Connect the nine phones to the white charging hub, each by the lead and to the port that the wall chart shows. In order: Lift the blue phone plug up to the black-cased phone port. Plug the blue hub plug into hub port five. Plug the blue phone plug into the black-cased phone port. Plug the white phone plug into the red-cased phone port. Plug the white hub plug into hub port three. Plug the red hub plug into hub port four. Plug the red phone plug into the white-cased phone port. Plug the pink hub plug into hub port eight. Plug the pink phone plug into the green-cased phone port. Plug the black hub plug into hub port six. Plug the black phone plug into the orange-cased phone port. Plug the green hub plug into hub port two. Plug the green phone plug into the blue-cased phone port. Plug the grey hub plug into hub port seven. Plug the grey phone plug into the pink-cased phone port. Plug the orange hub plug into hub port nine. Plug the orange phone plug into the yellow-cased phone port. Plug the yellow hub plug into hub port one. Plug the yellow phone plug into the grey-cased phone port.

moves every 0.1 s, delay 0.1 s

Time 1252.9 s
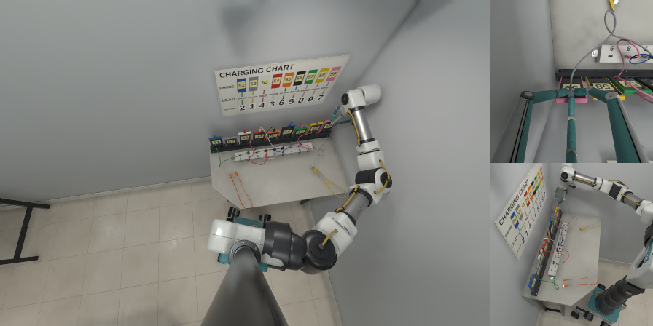C569 R629728401497598518407491535009t500487699i510506699m493504697e624673297

R498494502510500502500
R498494501512500502500t500503499i496497498m498501500
R499495500513500502500i497496498
R499496500514500502500
R499497500516500502500i498496499
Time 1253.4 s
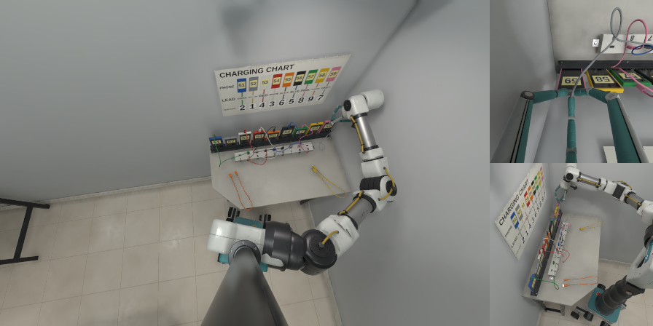C569 R628726404495594534407483533010t500487699i509506698m492505697e630677287

R499497500517500503500
R499499497518500503500
R499499496518499503500
R499499496513499502500
hold
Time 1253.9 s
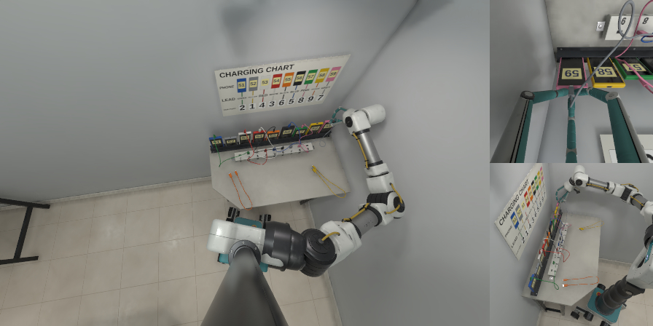C569 R628725405492582557408472528010t500487699i510506699m492505697e636682272

R498498499503500501500
hold
hold
hold
hold
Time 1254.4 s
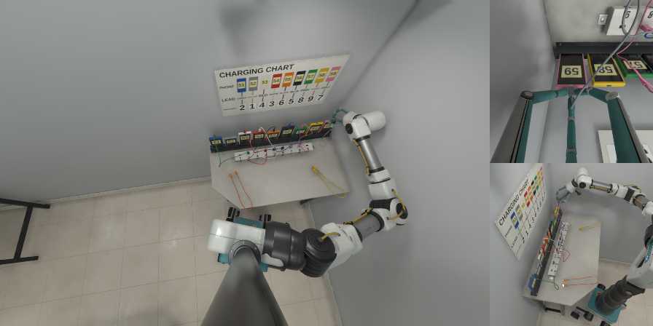C569 R628724405491579560408470526010t500487699i510506699m492505697e637682271

hold
R499497496t500505499i494496498m502499500
R499496493t500506498i494495497m503498499
R500491491i493494497m503498499
R499488493498500499500t500506498m503498499
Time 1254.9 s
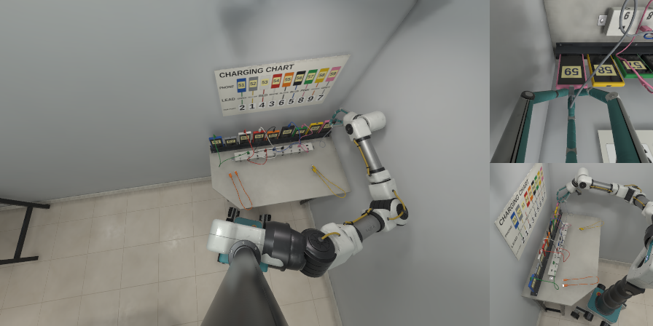C569 R628724404491580560408470526008t500488699i509507699m493504697e637682270

R499487498493500499500
R498490504485500498500
R497494510478500497500
R496495513473500496500t500506498i494491497
R495495513475500495500t500508497i492490496m503498499
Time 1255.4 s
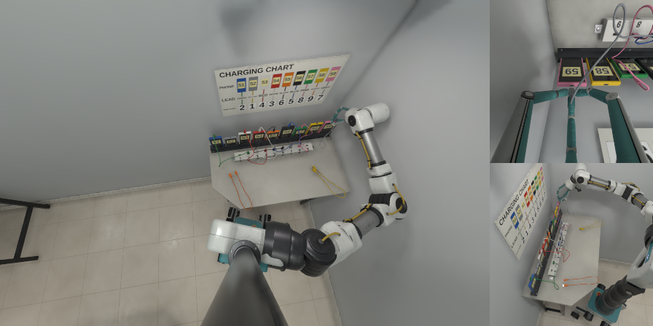C569 R628721404492589545408477531006t500489699i509507698m496502696e631677285

R496495511480500496500t500509497i490489495m505497498
R497497506t500511497i488488495m506497498
R498498501495500498500t500511496i487487494
Rt500512496m506497498
hold
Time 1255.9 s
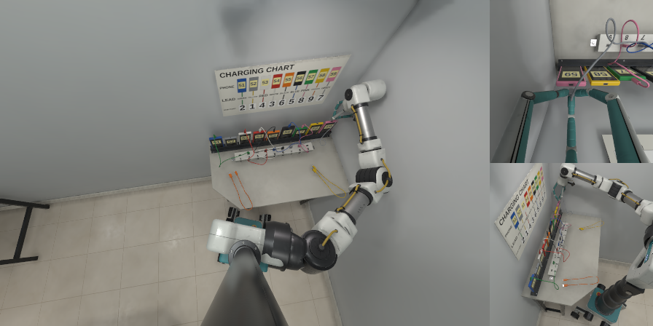C569 R628721406496597524407487535004t500489699i508507699m497502696e624672298

R499498499i487486493m506497497
R499498500t500512496i487485493m506496497
R498498500497499497500t500513496m507496497
R497499501493497494500t500513495
R495500502490495492500i486484493
